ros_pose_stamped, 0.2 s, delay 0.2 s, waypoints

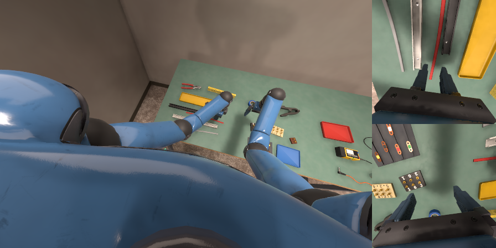R 579 -299 130, 0 0 -100, 0 100 0, 94. L 536 -71 70, 0 0 -100, 100 -7 0, 32. Camera 86 17 867, 38 12 -92, 30 -95 0
right_pose: {position: {x: 0.5789, y: -0.2993, z: 0.1302}, orientation: {x: 0.000, y: -1.000, z: 0.000, w: 0.000}}
right_gripper: {position: 0.0940}
left_pose: {position: {x: 0.5357, y: -0.0708, z: 0.0704}, orientation: {x: -0.730, y: -0.683, z: -0.002, w: 0.000}}
left_gripper: {position: 0.0316}

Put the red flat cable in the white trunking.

right_pose: {position: {x: 0.5790, y: -0.2993, z: 0.1301}, orientation: {x: 0.000, y: -1.000, z: 0.000, w: 0.000}}
left_pose: {position: {x: 0.5354, y: -0.0685, z: 0.0204}, orientation: {x: -0.727, y: -0.687, z: 0.001, w: -0.002}}
